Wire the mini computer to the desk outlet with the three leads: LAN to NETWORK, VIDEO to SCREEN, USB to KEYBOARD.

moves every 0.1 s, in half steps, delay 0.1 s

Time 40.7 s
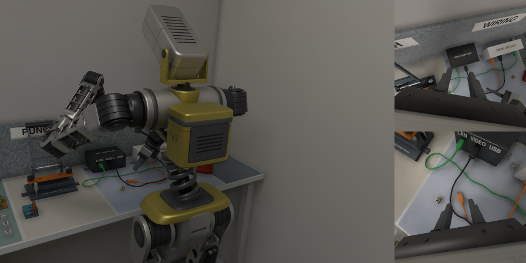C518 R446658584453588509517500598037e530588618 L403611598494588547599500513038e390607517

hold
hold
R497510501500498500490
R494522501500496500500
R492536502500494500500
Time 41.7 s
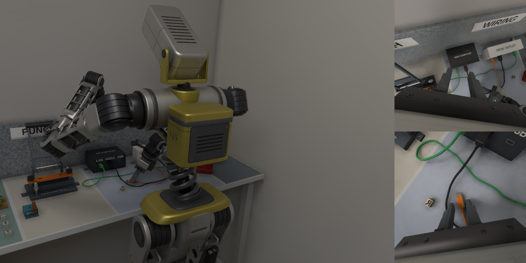C518 R442672585452588506512500599027e526595615 L403611598494588547599500513038e390607517

R499510502
hold
R500502500500500500473
hold
hold
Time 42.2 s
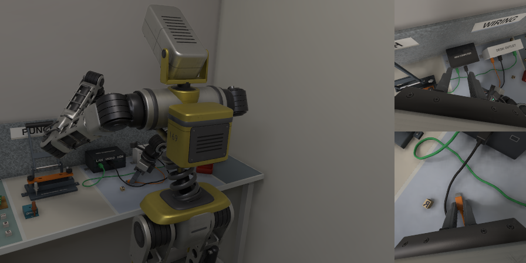C518 R442674585452588506512500599014e526596614 L403611598494588548599500513038e390607517

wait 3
R499486502
R499468502500504500500
R498446503500518500500
R497432508500534500500e490476508
R492430516500542500500e482478505
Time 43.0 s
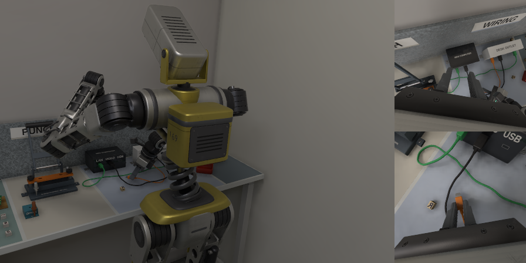C518 R442667585452588509518500598014e526594615 L403611598494588547599500513038e390607517

R484436525500546500500
R478454538500548500500
R473476549500550500500
R471510553500550500500
R471538548500546500500
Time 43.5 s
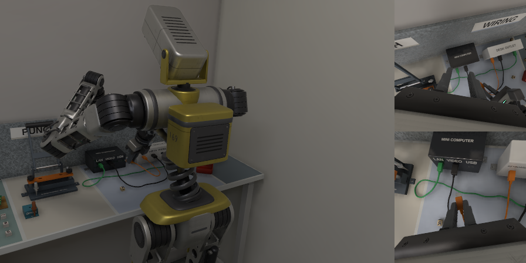C518 R437653594461588528558500581014e519590615 L403611598494588547599500513038e390608517

R472548544502538501500
R471546541502528501500
R476534534500516500500
R484520525
R492508512
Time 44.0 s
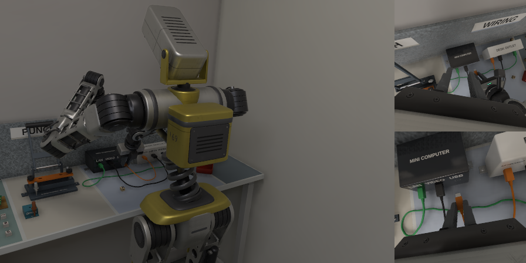C518 R429664606472588539581500559014e510597609 L403611598494588547599500513038e390608517

hold
hold
R500500500
hold
R500500504
R499502509
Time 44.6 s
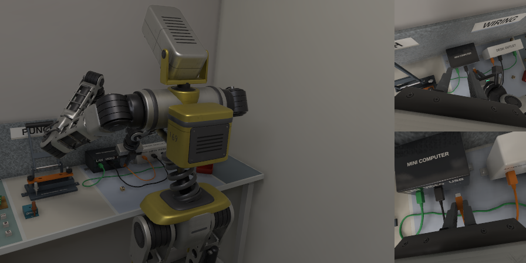C518 R428665607472588539581500559014e509597608 L403611598494588547599500513038e390608517

R497502512
R495502516
R492500516
R491500513
R491500513502500501500
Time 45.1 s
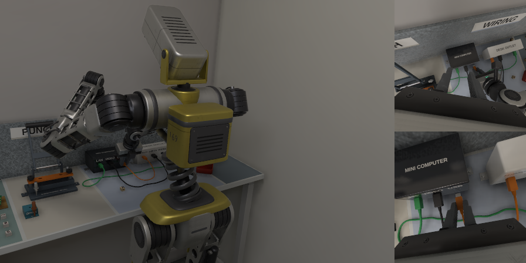C518 R427665611472588539581500559014e509597609 L403611598494588547599500513038e390608517

R490500512
R489500514
R489500517
R486500522
R483500527
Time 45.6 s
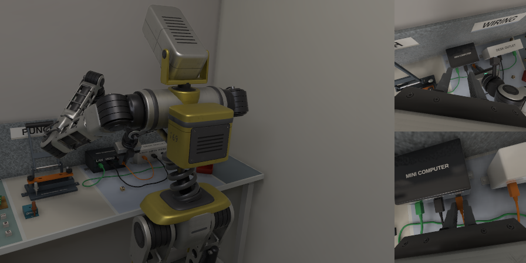C518 R425665613472588539581500559014e508596608 L403611597494588548599500513038e390608517

R483500527
hold
hold
hold
R492500512
R500500504
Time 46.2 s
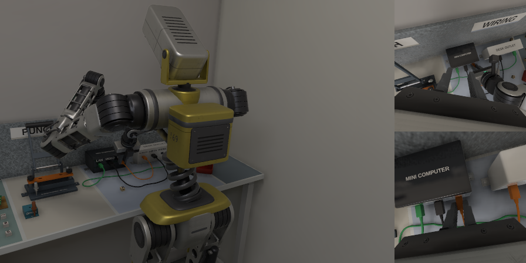C518 R424665614473588538581500558014e507596608 L403611597494588548599500513038e390608517

R503500499
R505500496
R504500493
hold
hold
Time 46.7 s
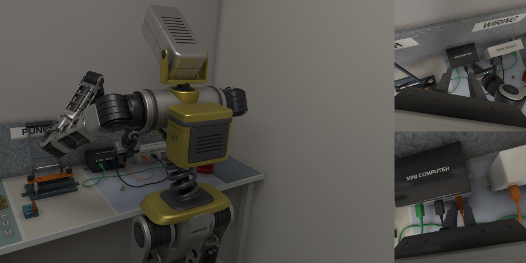C518 R424665614471587540581500559014e508596608 L402611598494588547599500513038e390608517

R502500497498500499519
R501498498
R505484496
R509466489
R517446478
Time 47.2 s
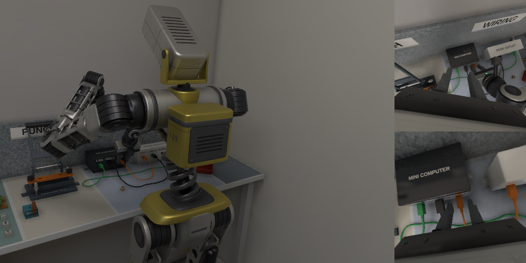C518 R425663613471587539581500559033e508596608 L403611598494588548599500513038e390608517

R526432464
R533432457498500499500
R535438453e516482513
R529452459
R521470471
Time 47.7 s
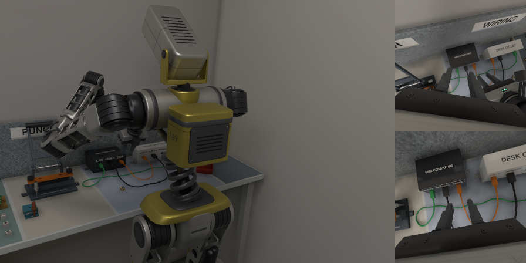C518 R433646603471588539581500559033e513589613 L403611598494588547599500513038e390608517

R511486486
hold
hold
hold
hold
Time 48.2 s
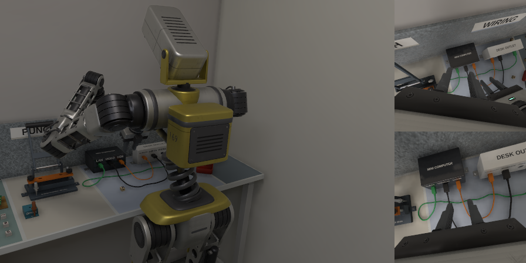C518 R435643600472588539581500559033e513588614 L403611598494588547599500513038e390608517

hold
hold
hold
hold
hold
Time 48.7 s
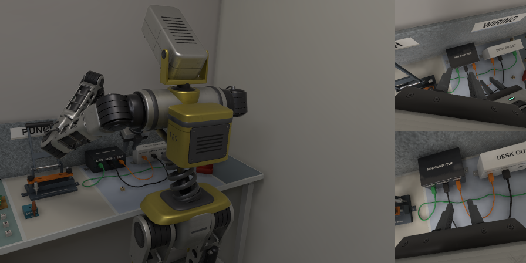C518 R435643600472588539581500559033e513588614 L403611598494588547599500513038e390608517

done
